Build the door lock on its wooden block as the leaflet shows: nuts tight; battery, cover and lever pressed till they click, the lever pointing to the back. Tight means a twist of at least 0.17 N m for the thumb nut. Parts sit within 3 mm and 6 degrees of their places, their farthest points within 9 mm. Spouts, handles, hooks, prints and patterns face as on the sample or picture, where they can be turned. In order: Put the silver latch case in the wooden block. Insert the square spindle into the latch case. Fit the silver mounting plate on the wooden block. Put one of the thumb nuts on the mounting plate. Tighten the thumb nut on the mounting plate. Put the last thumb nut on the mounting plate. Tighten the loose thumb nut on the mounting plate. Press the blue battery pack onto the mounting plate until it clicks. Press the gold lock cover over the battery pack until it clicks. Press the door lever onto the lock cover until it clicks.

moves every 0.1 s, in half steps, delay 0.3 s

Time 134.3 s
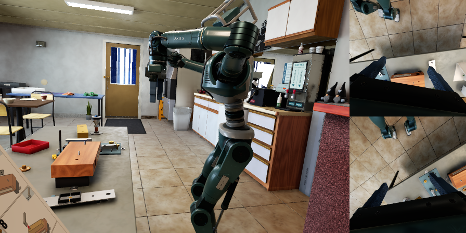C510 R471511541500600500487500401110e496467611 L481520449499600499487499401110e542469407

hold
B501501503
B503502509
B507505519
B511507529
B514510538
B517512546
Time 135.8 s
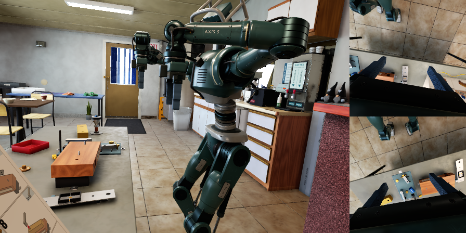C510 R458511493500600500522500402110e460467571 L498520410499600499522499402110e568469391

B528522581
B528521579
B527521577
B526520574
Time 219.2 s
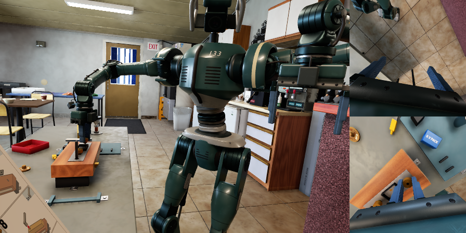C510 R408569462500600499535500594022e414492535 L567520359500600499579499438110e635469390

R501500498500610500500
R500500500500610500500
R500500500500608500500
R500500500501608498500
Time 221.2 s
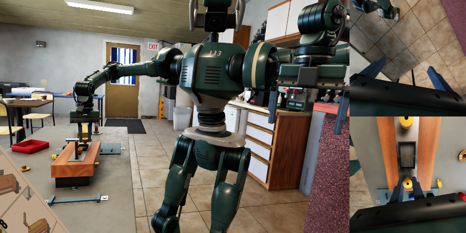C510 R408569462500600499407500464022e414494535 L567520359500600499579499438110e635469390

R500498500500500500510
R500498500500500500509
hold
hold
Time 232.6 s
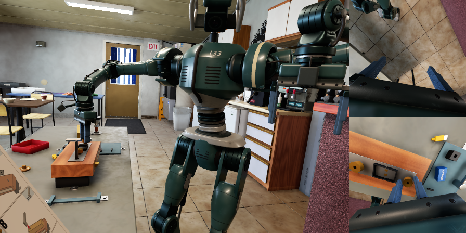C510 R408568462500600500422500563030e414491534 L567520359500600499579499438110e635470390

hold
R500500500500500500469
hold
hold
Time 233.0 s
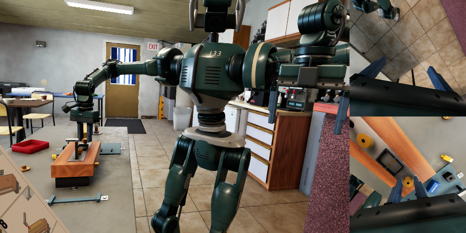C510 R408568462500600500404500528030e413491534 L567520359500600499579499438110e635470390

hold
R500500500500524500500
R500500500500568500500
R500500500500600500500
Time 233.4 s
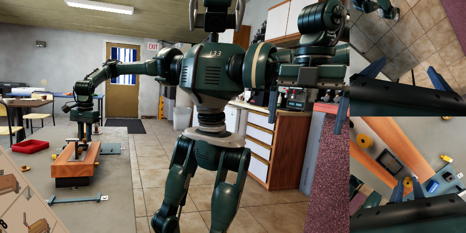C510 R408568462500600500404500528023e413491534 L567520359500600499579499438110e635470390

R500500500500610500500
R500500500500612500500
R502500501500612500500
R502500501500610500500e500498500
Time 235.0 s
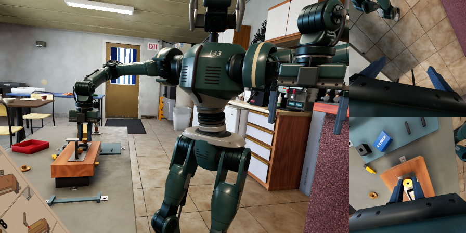C510 R408568463500600500600500496023e414493535 L567520359500600499579499438110e635470390

R499500497500610500500
R499500497500610500500
R498500499500612500500
R498500499500612500500
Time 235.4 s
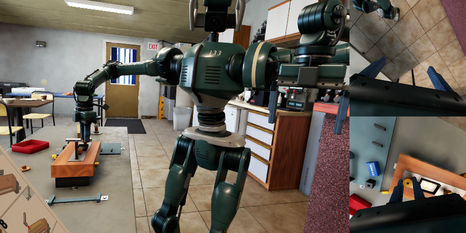C510 R408569463500600500565500424023e414492535 L567520359500600499579499439110e635469390

R498500499500612500500e499496502
R498498499500612500500
R498498499500610500500
R500498500500612500500
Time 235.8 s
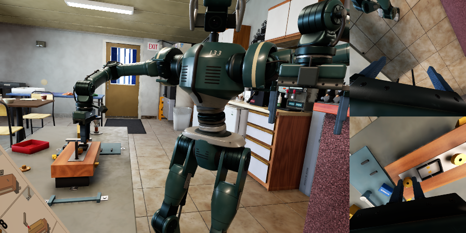C510 R408569462500600500489500401023e414494535 L567520359500600499579499438110e635469390

R500498500500612500500
R500498500500586500500
R500498500500544500500
hold
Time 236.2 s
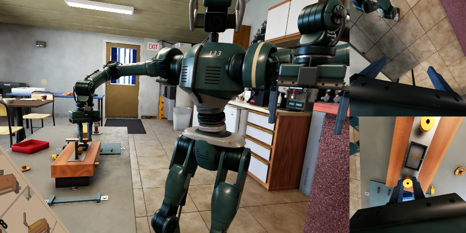C510 R408569462500600500420500440023e414494535 L567520359500600499579499439110e635470390

hold
R500498500500500500510
R500498500500500500508
hold
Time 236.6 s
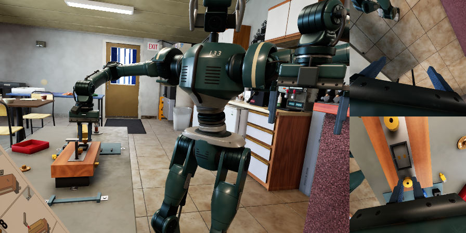C510 R408569462500600500403500476023e414494535 L567520359500600499579499439110e635470390

hold
R500502500500492500500
R500502500500454500500
R500500500500412500500e499494502
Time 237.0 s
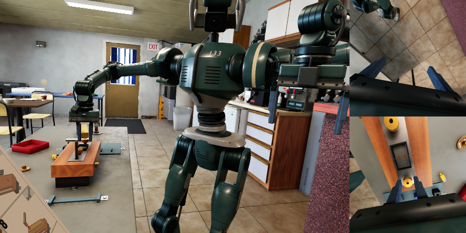C510 R408568462500600500403500476031e414494535 L567520359500600499579499438110e635469390

R500500500500392500500
R500500500500390500500
R502500501500388500500
R500500500500390500500
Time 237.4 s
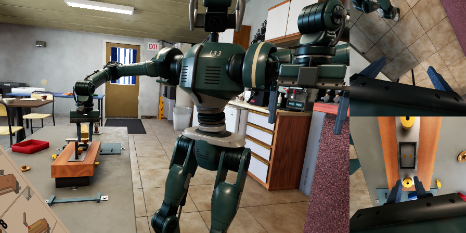C510 R408568462500600499416499446031e414494535 L567520359500600499579499438110e635470390

R499500502500390500500e499494497
R500500500500388500500
R500498500500388500500
R500500500500388500500
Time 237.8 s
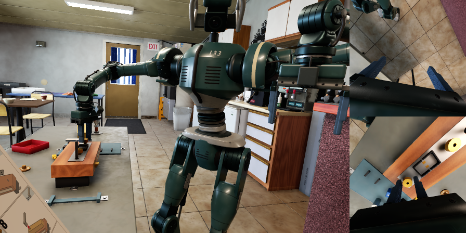C510 R408568462500600499482499402031e414494535 L567520359500600499579499438110e635470390

R500500500500388500500
R500500500500390500500
R500500500500388500500e499494497
R500500500500388500500
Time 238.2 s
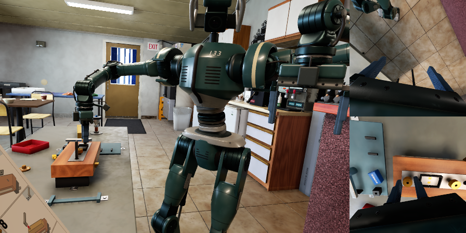C510 R408568462500600499560499420031e414493535 L567520359500600499579499438110e635470390

R500500500500388500500
R500502500500390500500
R500500500500390500500
R500500500500390500500
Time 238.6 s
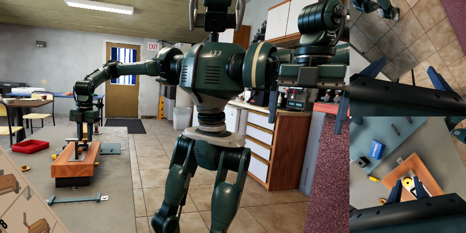C510 R408568462500600499599500490031e414492535 L567520359500600499579499439110e635469390

R500500500500390500500e498492495
R500500500499388502500
R498498499497390501500
R500500500500390500500
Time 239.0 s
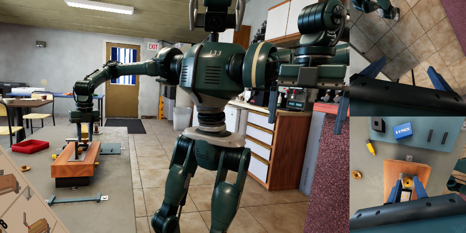C510 R408568462500600500575500566031e414493535 L567520359500600499579499438110e635469390

R500500500500388500500
R500500500500388500500
R500500500500388500500
R500500500500390500500
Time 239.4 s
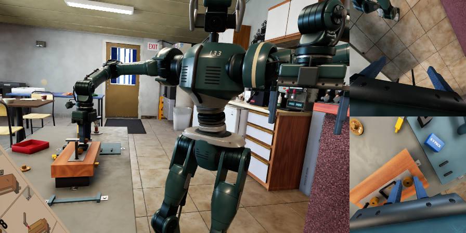C510 R408568462500600499503501600031e414492535 L567520359500600499579499438110e635470390

R500500500500390500500e499494497
R500500500500398500500
R500500500500434500500
hold
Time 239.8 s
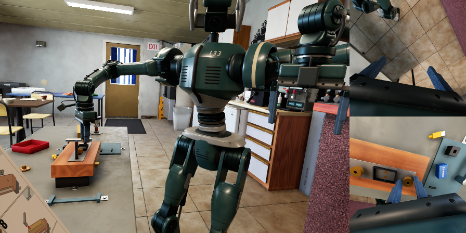C510 R408568462500600500428500570031e414492534 L567520359500600499579499438110e635470390

hold
R500500500500500500469
hold
hold
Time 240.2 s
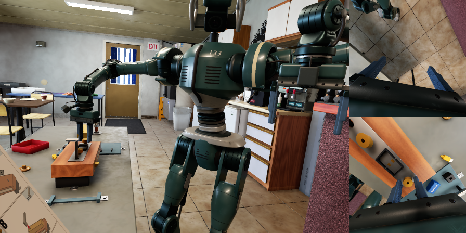C510 R408568462500600500404500527031e414491534 L567520359500600499579499438110e635469390

hold
R500500500500508500500
R500500500500546500500
R500500500500588500500
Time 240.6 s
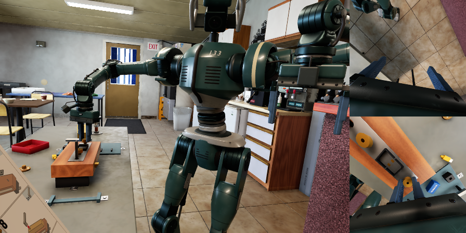C510 R408568462500600500404500527022e414491534 L567520359500600499579499438110e635469390

R500500500500608500500
R500500500500610500500e499496497
R500500500500610500500
R500500500500610500500
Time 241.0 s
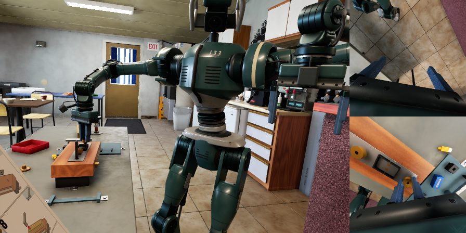C510 R408568462500600500418500557022e414492534 L567520359500600499579499438110e635470390

R500500500500612500500
R500500500500612500500
R500500500500610500500
R500500500500610500500
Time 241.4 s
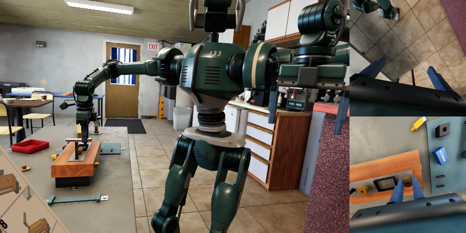C510 R408568462500600500485500599022e414491534 L567520359500600499579499438110e635470390

R500500500500610500500e499494497
R500500500500610500500
R500500500500612500500
R500500500500612500500
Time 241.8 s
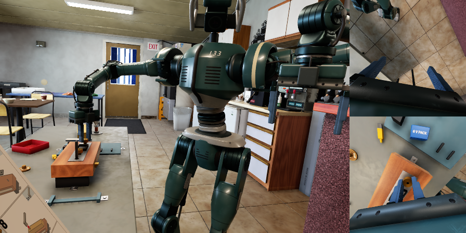C510 R408569462500600499563500578022e414492535 L567520359500600499579499439110e635470390

R500498500500612500500
R500498500500610500500
R500498500500610500500
R500498500501612498500
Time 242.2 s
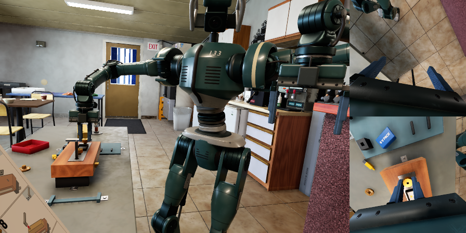C510 R408569463500600499600500507022e414492535 L567520359500600499579499438110e635470390

R500498500501612498500e499496497
R500498500500612500500
R500498500500610500500
R500498500500612500500
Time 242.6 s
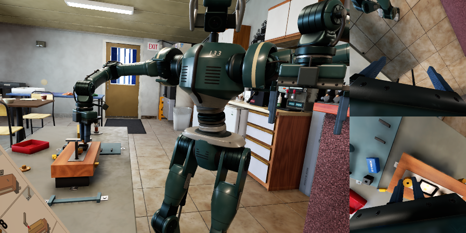C510 R408569462500600500573500432022e414493535 L567520359500600499579499438110e635470390

R500498500500612500500
R500498500500610500500
R500498500500612500500
R500498500500612500500e499496497
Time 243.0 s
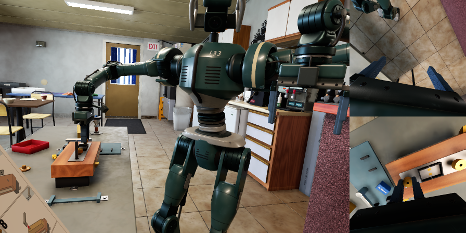C510 R408569462500600499500499400022e414493535 L567520359500600499579499438110e635470390

R500498500500612500500
R500498500500604500500
R500498500500566500500
hold
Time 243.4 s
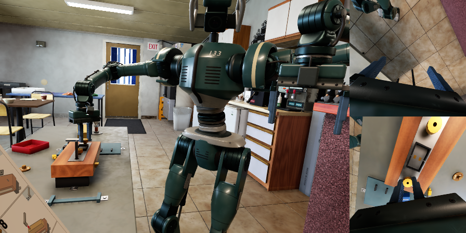C510 R408569462500600499427499432022e414493535 L567520359500600499579499438110e635470390

hold
hold
R500498500500500500510
R500498500500500500509
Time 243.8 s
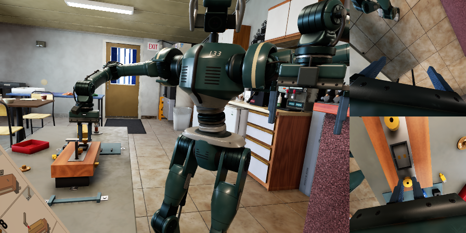C510 R408569462500600499403500476022e414494535 L567520359500600499579499439110e635470390

hold
hold
R500500500501476498500
R500500500500434500500
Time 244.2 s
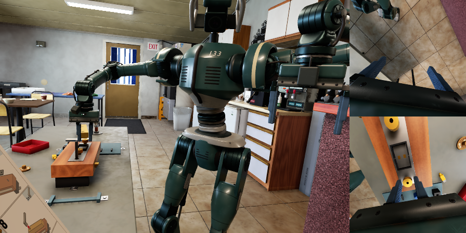C510 R408568462500600499403499476031e414494535 L567520359500600499579499439110e635470390

R500500500500406500500
R502500501500396500500
R500500500500394500500e499494497
R500500500500392500500
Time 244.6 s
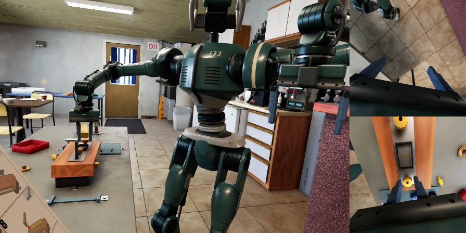C510 R408568462500600499411500455031e414494535 L567520359500600499579499438110e635470390

R500500500500394500500
R500502500500394500500
R500500500500394500500
R500500500500394500500
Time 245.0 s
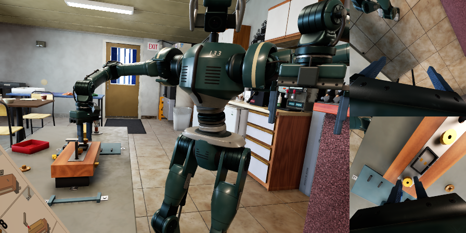C510 R408568462500600500468500405031e414493535 L567520359500600499579499438110e635470390

R500500500500394500500e499496497
R500500500500394500500
R500500500500394500500
R500500500500394500500
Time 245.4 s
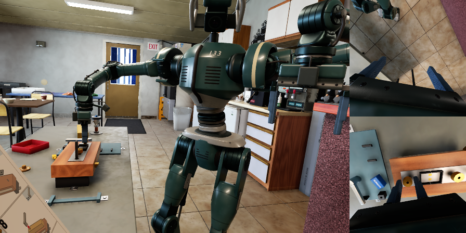C510 R408568462500600500544500410031e414493535 L567520359500600499579499438110e635470390

R500500500500394500500
R500500500500394500500e499494497
R500500500500418500500
R500498500498460499500
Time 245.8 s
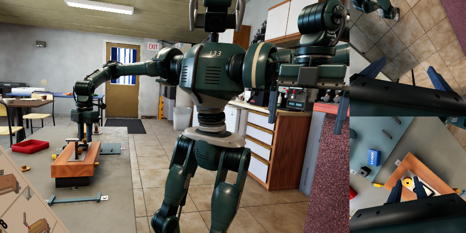C510 R408568462500600500595500468031e414493535 L567520359500600499579499438110e635470390

R500500500
R500500500500500500500
R500500500502500501469
hold
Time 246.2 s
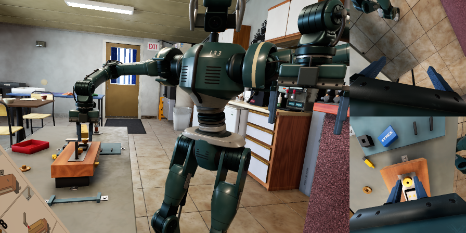C510 R408568462500600499597500524031e414492535 L567520359500600499579499439110e635470390

hold
hold
R500500500500526500500
R500500500500568500500
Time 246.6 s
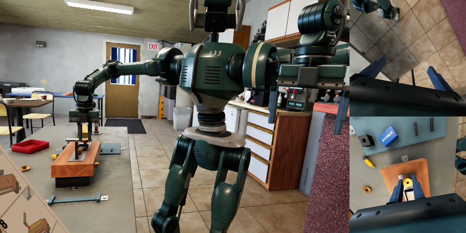C510 R408568462500600500597500525022e414492535 L567520359500600499579499438110e635470390

R500500500500600500500
R500500500500610500500
R500500500500610500500
R500500500500612500500e499494502
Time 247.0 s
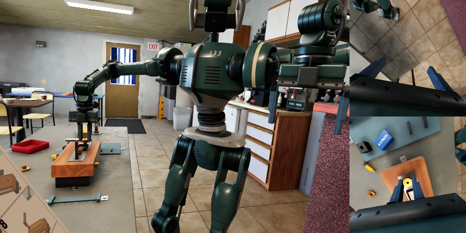C510 R408568462500600500600500502022e414492535 L567520359500600499579499438110e635470390

R500500500500614500500
R500500500500610500500
R500500500500598500500
R500500500500578500500
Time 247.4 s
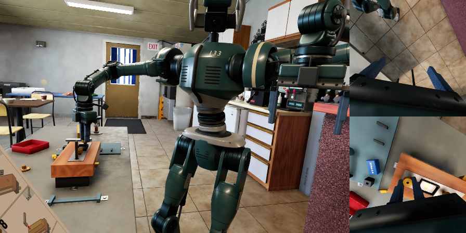C510 R408568462500600500569500428022e414493535 L567520359500600499579499438110e635470390

R500500500500566500500
R500500500500560500500
R500500500500558500500
R500500500500558500500
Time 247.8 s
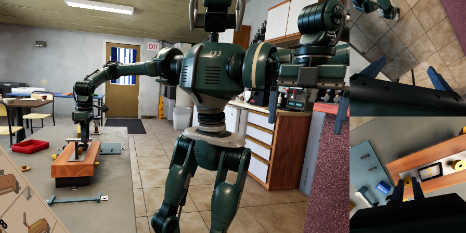C510 R408568462500600499506499400022e414493535 L567520359500600499579499438110e635470390

R500500500500558500500
R500500500500558500500
R500500500500550500500e499494497
R500500500500498500500
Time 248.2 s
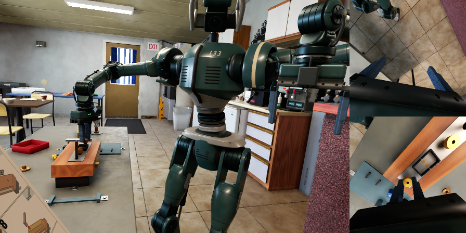C510 R408568462500600499463499407022e414494535 L567520359500600499579499438110e635470390

hold
hold
hold
hold
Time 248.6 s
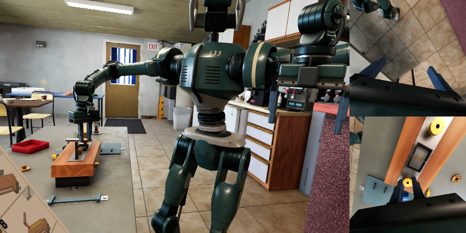C510 R408568462500600499442499419022e414493535 L567520359500600499579499438110e635470390

R500500500500508500500
R500500500500516500500
R500500500500514500500
R500500500500508500500
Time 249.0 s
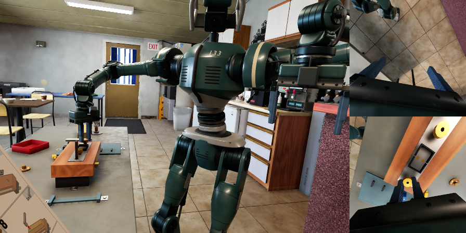C510 R408568462500600499445499417022e414493535 L567520359500600499579499438110e635470390

hold
hold
hold
R500500500500504500510
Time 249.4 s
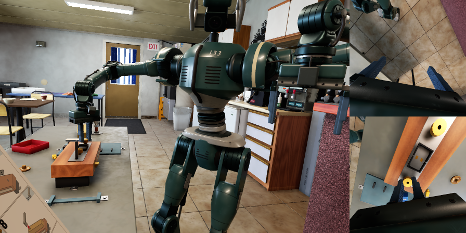C510 R408568462500600499440499420022e414493535 L567520359500600499579499438110e635470390

hold
hold
hold
hold
hold
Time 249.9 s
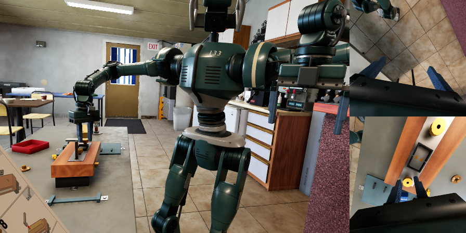C510 R408568462500600499439499421032e414493535 L567520359500600499579499438110e635470390

R500496500
R500482500
R499468504
R488470521500506500500
R478484541500514500540
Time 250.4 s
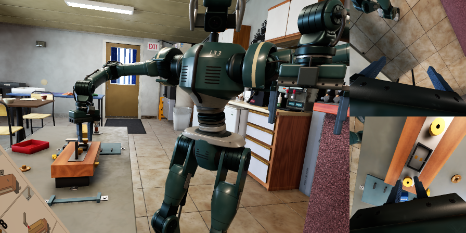C510 R408568463500600499439500421032e414493535 L567520359500600499579499438110e635470390

R470498557500518500540
R464508568500520500540
R459516577500524500540
R458524581500526500534
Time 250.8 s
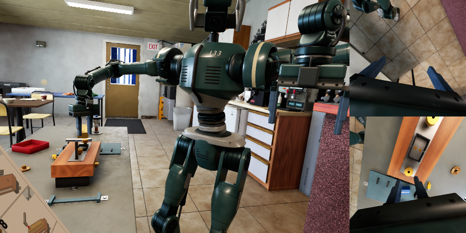C510 R405563468500600499433499425037e416491540 L567520359500600499579499438110e635470390

R463538570500522500500
R472550552500516500500
R485548526
R495538509
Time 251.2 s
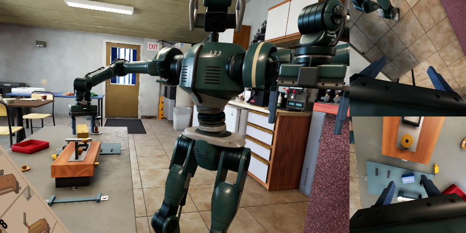C510 R396567485500600499421499438073e421488551 L567520359500600499579499438110e635470390

R500520500
hold
hold
R500516500502500501482
